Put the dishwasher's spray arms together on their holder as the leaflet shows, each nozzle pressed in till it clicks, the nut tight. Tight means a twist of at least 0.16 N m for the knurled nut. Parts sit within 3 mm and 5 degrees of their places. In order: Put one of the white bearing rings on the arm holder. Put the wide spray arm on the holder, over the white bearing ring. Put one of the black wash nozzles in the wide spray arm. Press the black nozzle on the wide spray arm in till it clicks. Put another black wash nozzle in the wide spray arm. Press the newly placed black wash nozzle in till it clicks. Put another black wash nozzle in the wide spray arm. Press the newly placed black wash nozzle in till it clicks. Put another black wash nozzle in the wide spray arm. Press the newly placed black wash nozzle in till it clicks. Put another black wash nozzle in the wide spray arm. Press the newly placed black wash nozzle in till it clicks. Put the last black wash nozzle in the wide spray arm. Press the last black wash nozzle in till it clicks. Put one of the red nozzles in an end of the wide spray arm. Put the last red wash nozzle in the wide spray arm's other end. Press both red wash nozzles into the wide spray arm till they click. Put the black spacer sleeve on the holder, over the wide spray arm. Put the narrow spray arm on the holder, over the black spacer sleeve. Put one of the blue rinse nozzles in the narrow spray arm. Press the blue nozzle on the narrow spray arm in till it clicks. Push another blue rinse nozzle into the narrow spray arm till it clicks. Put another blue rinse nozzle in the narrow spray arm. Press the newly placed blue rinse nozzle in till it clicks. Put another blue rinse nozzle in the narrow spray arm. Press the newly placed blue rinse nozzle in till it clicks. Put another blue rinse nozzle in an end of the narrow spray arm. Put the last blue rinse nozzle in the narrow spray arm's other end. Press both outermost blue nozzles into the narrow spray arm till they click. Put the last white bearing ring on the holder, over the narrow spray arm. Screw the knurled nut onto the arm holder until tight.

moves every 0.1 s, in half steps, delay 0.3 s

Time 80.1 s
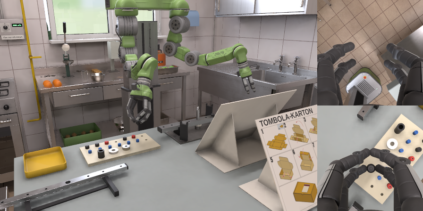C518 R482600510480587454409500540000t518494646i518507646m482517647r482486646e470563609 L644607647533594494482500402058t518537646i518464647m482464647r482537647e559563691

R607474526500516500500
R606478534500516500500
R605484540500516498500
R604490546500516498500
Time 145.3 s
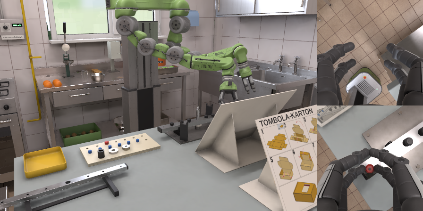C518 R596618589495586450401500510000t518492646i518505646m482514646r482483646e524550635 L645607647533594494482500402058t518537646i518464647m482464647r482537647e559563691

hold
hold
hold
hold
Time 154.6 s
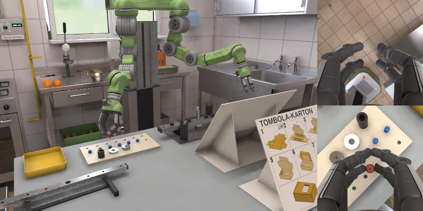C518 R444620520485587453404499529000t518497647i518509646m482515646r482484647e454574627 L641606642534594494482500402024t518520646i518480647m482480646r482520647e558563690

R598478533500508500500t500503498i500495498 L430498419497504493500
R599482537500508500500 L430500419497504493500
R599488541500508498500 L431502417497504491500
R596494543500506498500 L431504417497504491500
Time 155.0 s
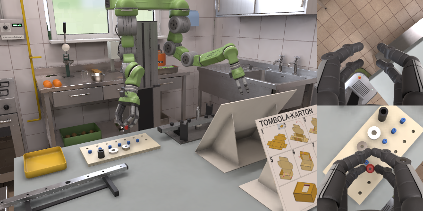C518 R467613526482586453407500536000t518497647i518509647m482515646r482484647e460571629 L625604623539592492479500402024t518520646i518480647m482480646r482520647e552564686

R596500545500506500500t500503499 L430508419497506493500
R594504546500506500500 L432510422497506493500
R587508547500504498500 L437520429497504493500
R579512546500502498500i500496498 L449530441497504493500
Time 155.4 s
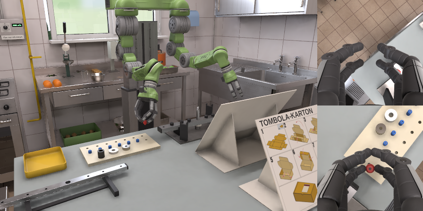C518 R485611533480586454408500540000t518496646i518509647m482515646r482484647e463571631 L612605607544589490476501403024t518520646i518480647m482480646r482520647e550564681

R558512538t500503498 L469534466
R538510529 L488534490
R519504517 L498522502
Rt500502499
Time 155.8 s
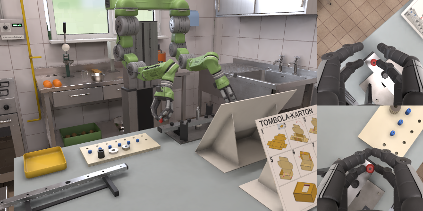C518 R504614544478586454410500543000t518496646i518509646m482515646r482484647e469571632 L600611592548587488474501404024t518520646i518480647m482480646r482520647e547566673

hold
hold
hold
hold
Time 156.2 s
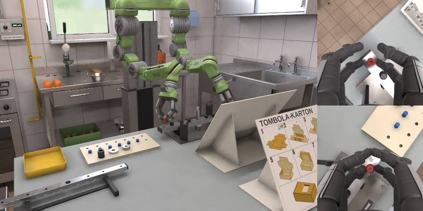C518 R507614546479586454410500543000t518496646i518509646m482515646r482484647e470571632 L600614592548587487473501404024t518520646i518480647m482480646r482520647e546567673

hold
R493502493500502500500
R488504486
R489508484500500500500
R490512488
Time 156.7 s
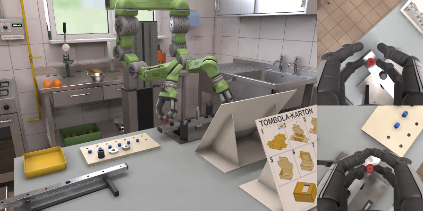C518 R506614545479586454410500543000t518496646i518509646m482515646r482484647e470571632 L600614592548587487473501404024t518520646i518480647m482480646r482520647e546567673

R493510493
R496508497
R500508502
R499508504t500502499i500497499
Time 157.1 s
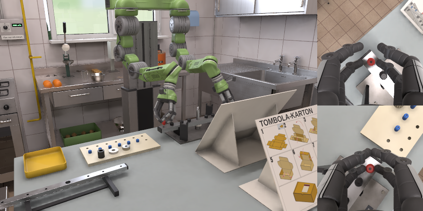C518 R504617542478587455410500543000t518496646i518509646m482515646r482484647e470571631 L600614592548587487473500404024t518520646i518480647m482480646r482520647e546567673

R500506502
R500506502
hold
hold
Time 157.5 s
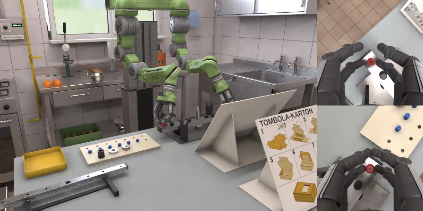C518 R504618542479586455410500543000t518496646i518509646m482515646r482484647e470572631 L600614592548587487473500404024t518520646i518480647m482480646r482520647e546567673

hold
Rt500486500i500509500m500485494r500515494
hold
Rt500490500m500486494
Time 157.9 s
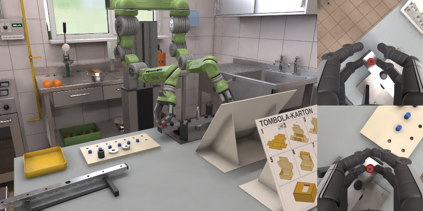C518 R504619542479586455410501543000t518496646i518509646m482515646r482484647e470572631 L600614592548587487473500404024t518520646i518480647m482480646r482520647e546567673

Ri500503501
hold
hold
Rt500501501i500499500
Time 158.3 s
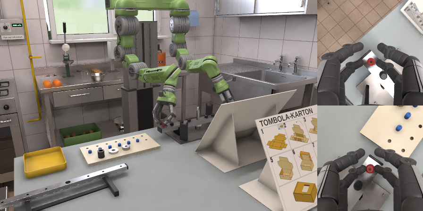C518 R504619542479587455410500543018t518483646i518517646m482514645r482485646e470572631 L600614592548587487473500404024t518520646i518480647m482480646r482520647e546567673

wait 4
R498504502
R498506502
R498508502
R495510503
hold
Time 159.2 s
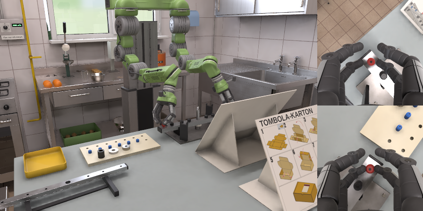C518 R504619542479586454410501543017t518484647i518517647m482514645r482484646e470572631 L600614592548587487473500404024t518520646i518480647m482480646r482520647e546567673

hold
hold
R498502502m500493498r500507498
R498498502m500499500r500501500
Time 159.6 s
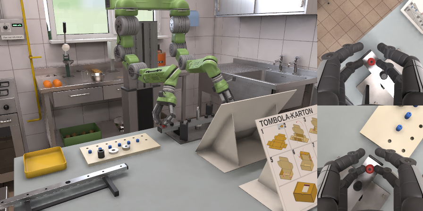C518 R504619542479586454410501543017t518484647i518517647m482514645r482484646e470572631 L600614592548587487473500404024t518520646i518480647m482480646r482520647e547567673

R498496502t500499500i500501500m500501500r500499500
R498496502t500498500i500502500m500501500r500499500
R498490502t500497500i500503500m500502500r500499500
R497482504t500496500i500504500m500503500r500498500
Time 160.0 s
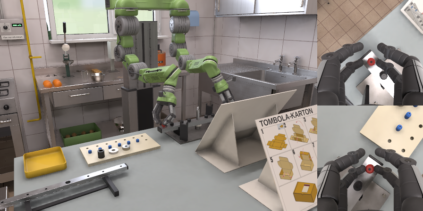C518 R504619542479587455410501543017t518484647i518517647m482514645r482483646e470572631 L600614592548587487473500404024t518520646i518480647m482480646r482520647e547567673

R497476504r500497500
R500478502t500498500r500498500
R500486500m500502501
Rm500502501
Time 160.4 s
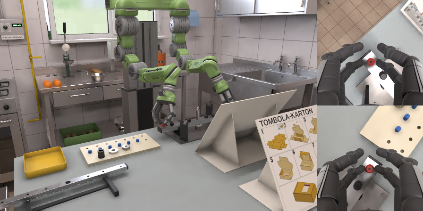C518 R504617542479586455410500543023t518481647i518520647m482517645r482481647e470572631 L600614592548587487473501404024t518520646i518480647m482480646r482520647e546567673

R500498502m500502501
Rm500502501
Lt500496500i500504500m500508500r500491500
Lm500509499r500490499
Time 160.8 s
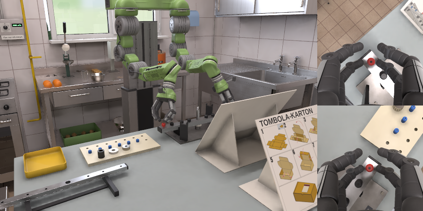C518 R504615541479586455410500543026t518479647i518521647m482519646r482479647e470571630 L600614592548587487473500404024t518520646i518480647m482480646r482520647e546567673

Lm500510499r500489498
Lm500510498r500490498
Lm500508498r500493498
Lm500505499
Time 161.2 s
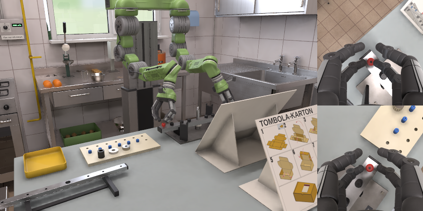C518 R504614542479586455410500543026t518479647i518521647m482521647r482479647e470571630 L600614592548587487473500404017t518516646i518483647m482488646r482511646e546567673

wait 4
Rt500505500i500495500m500488499r500512499
hold
Rm500487498r500512498
Rm500491498r500508498
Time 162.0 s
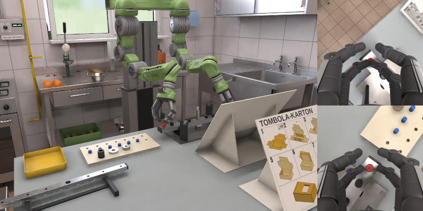C518 R504614542479586455410500543026t518479647i518521647m482520647r482480647e470571630 L600614592548587487473500404016t518516646i518484647m482493645r482507645e546567673

hold
Rm500497499
hold
Rr500503499
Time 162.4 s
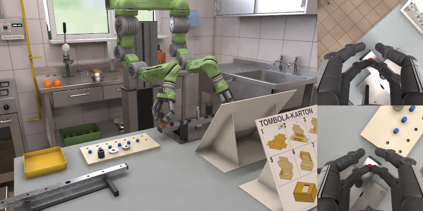C518 R504614542479586455410500543017t518484647i518516647m482506645r482493645e470571630 L600614592548587487473500404016t518516646i518484647m482493645r482507645e546567673

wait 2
R500502502 L498506500
R502504500 L499512496
R502506500 L500510498
R500506502 L500506500
R497506504 L500506502
R497510504m500496498 L500508502m500504499
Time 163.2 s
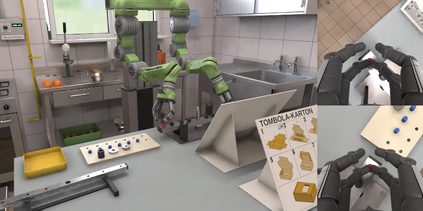C518 R504615541479586455410500543017t518484647i518516647m482506645r482493645e470571630 L600615591548587487473501404016t518516646i518484647m482493645r482507645e547567673

R498520502m500494498 L500518502m500506498
R498528502m500493498r500505499 L500526502m500508497
R497526504m500492498r500508498 L500526502m500507497
R497524504r500512497 Lr500493498
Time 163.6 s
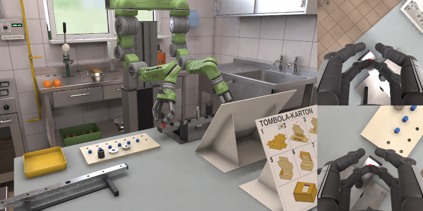C518 R504616541479586454410501543017t518484647i518516647m482506644r482492645e470571630 L600616591548587486473500404016t518516646i518484647m482495644r482507645e547567672

Rm500496499r500514496 Lm500504499r500495499
Rm500498499r500514494
Rm500499499r500515493
Rr500515492
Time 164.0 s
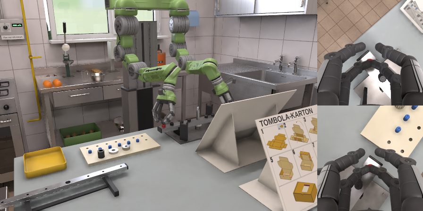C518 R504617541479586454410502543017t518484647i518516647m482505645r482494645e470572630 L600617591548586486473499404016t518516646i518484647m482497643r482508645e547568672

R496514501r500515492 L501518504
R495508503m500496500r500514492 L501510504
R495500503m500495500r500509495 L501502504
R496498501m500496500r500503499 L501500504
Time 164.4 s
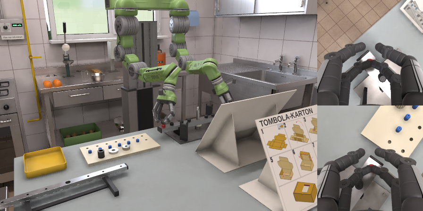C518 R504617541479586454410502543017t518484647i518516647m482507644r482496644e470572630 L600617591548587486473499404016t518516646i518484647m482497643r482508645e547568672

R496496501m500497500r500501500 L499498504
Rr500501500 L499498504
Rr500501500
R499498504r500501499
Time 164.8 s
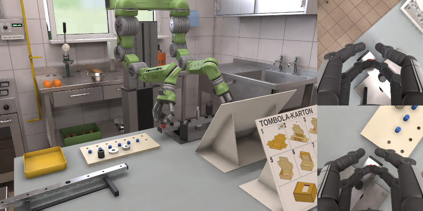C518 R504617541479587455410500543017t518484647i518516647m482508646r482495645e470572630 L600616591548587487473500404016t518516646i518484647m482496644r482508645e547567672

hold
hold
hold
R502500502 L499500504
hold
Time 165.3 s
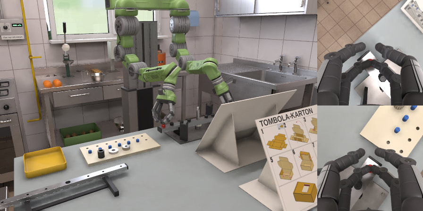C518 R504617541479586455410500543017t518484647i518516647m482507646r482493645e470571630 L600616591548587487473500404016t518516646i518484647m482496644r482508646e547567673

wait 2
R500502502 L501502504
R500504502 L503506507
R500506502m500496498 L503508507
R500508502m500494497 L503512507500500500500
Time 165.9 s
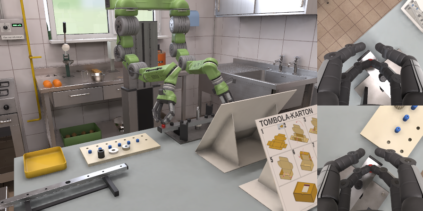C518 R504617541479586454410500543017t518484647i518516647m482507646r482493645e470571630 L600616591548587487473500404016t518516646i518484647m482496644r482509646e547567673

R502512502m500492496 L503516507
R502516502m500491495r500505499 L501520506r500495499
Rm500490495r500506498 L501522506r500496499
R499518504r500508498 L499524506
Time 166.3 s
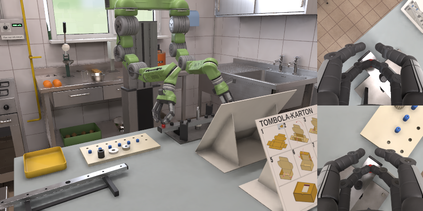C518 R504617541479586454410501543017t518484647i518516647m482506645r482493645e470572630 L600616591548586486473499404016t518516646i518484647m482496644r482509645e547568673

Rm500496499r500509498
Rm500497500r500511498
Rm500498500r500512497
R497518504m500496499 Lr500498500
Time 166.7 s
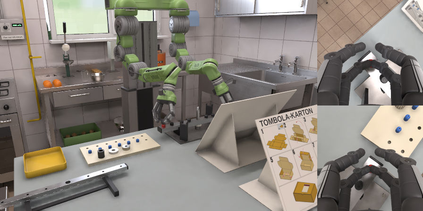C518 R504617541479586454410501543017t518484647i518516647m482506644r482494644e470572630 L601617591548586486473499404016t518516646i518484647m482496644r482508645e547568673

R497516504m500509502r500491501 L501514504i500499500m500487503r500509502
R495498503t500495500i500505500m500516502r500477502 L501496504r500511503
R492480501t500489500i500511500m500523502r500468501 L503476507m500487503r500513503
R471470481500496500500t500485499i500515499m500528501r500471500 L517456521502498502500r500512503
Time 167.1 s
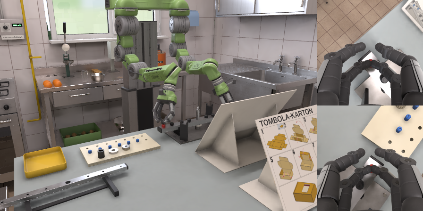C518 R505617541479586454410501543017t518484647i518516647m482508645r482496645e470572630 L601617592548587486473499404017t518516646i518484647m482495644r482508644e547568673

R445472464500494500500i500512500m500514500r500487500 L533446544501496504500r500502501
R421482450500492500500t500494500i500507500m500505500r500498500 L549454569501496508500m500499500r500497500
R411492440500492500500m500499500r500503500 L561466583503496509500m500501500
R408502434500492502500r500503500 L568478589503494509500m500501500
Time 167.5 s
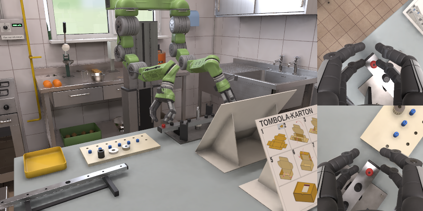C518 R499613537480587455409500541044t518469646i518530647m482534646r482464646e469571629 L605610596546588488474500403017t518516646i518483647m482483647r482521647e548566676

R410508432498492502500 L570486587503494509500
R410510432498492500500 L572492587503494509500
R408512434500494500500 L572494587503496509500
R407514436500494500500 L570498589503496507500
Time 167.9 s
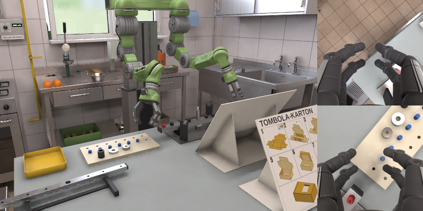C518 R480613523482587454407500535049t518467647i518532647m482533646r482467646e464570624 L618605614541591490478499403017t518516646i518483647m482483647r482517647e551565683

R407516436498494500500 L568502591503496507500
R409518436498494502500 L566506588503496505500
R411522436498494502500 L564508580501496504500
R415526437 L548510563
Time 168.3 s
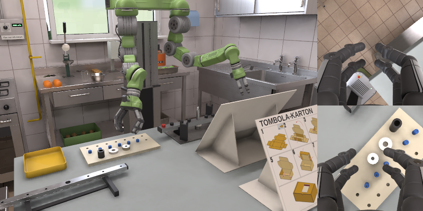C518 R461616509485587453405500531049t518467647i518532647m482533646r482468646e460569614 L633605632535593492480499402017t518516646i518483647m482484647r482517647e555564688

R421528442498496500500 L533508544
R438524457 L516504523
R458518473
R478508488
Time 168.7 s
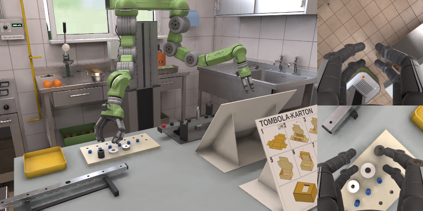C518 R443622495486587453404500528049t518467647i518532647m482533646r482468646e453566602 L644607646533594493482499402017t518516646i518483647m482484647r482517647e559564691

hold
R502498502
hold
hold
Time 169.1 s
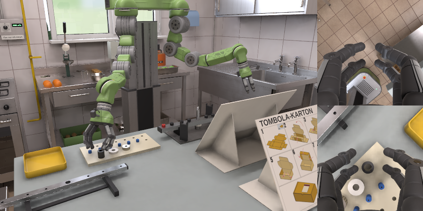C518 R437624491487587452404500527049t518467647i518532647m482533646r482468646e451565598 L644607647534594493482499402017t518516646i518483647m482484647r482517647e559564691

R501482506
R502460511
R503440517
R506434523
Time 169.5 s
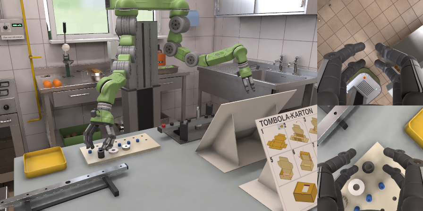C518 R437624491486587452404500527049t518467647i518532647m482533646r482468646e451565598 L645607647534594493482499402017t518516646i518483647m482484647r482517647e559564691

R508446528
R506466525e504490515
R504484515
hold
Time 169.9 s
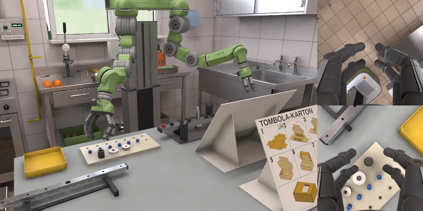C518 R438612495486586452404500527049t518467647i518532647m482533646r482468646e451564601 L644607647534594493482500402017t518516646i518483647m482484647r482517647e559564691

hold
hold
R484496497500502500500
R469498493500506500500
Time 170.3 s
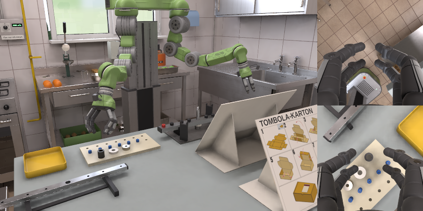C518 R439610497486587452404500527049t518467647i518532647m482533646r482468646e452563604 L645607647534594493482499402017t518516646i518483647m482484647r482517647e559564691

R454516486500508500500
R446538483500510500500
R448552483500508500500
R458556487498506500500
